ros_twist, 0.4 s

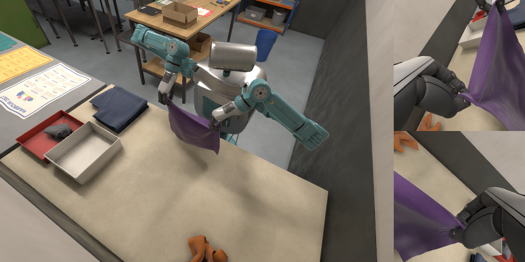R 457 -121 1105, -4 0 -100, 100 0 -4, 0, tips 15 42 123, 20 56 125, 4 54 125. L 455 126 1105, 2 -6 -100, -78 62 -6, 0, tips 17 -42 123, 23 -56 125, 4 -52 123. Base. Camera 923 282 1684, -55 -29 -79, -54 84 7

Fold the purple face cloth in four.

right_twist: {linear: {x: 0.000, y: -0.001, z: -0.003}, angular: {x: 0.00, y: 0.00, z: 0.00}}
right_gripper: {position: 0.000}
right_thumb: {thumb_x: 0.000, thumb_y: 0.000, thumb_z: 0.000}
right_index: {index_x: 0.000, index_y: 0.000, index_z: 0.000}
right_middle: {middle_x: 0.000, middle_y: 0.000, middle_z: 0.000}
left_twist: {linear: {x: -0.001, y: 0.004, z: -0.004}, angular: {x: -0.07, y: -0.05, z: -0.63}}
left_gripper: {position: 0.000}
left_thumb: {thumb_x: 0.000, thumb_y: 0.000, thumb_z: 0.000}
left_index: {index_x: 0.000, index_y: 0.000, index_z: 0.000}
left_middle: {middle_x: 0.000, middle_y: 0.000, middle_z: 0.000}
cmd_vel: {linear: {x: 0.000, y: 0.000}, angular: {z: 0.000}}
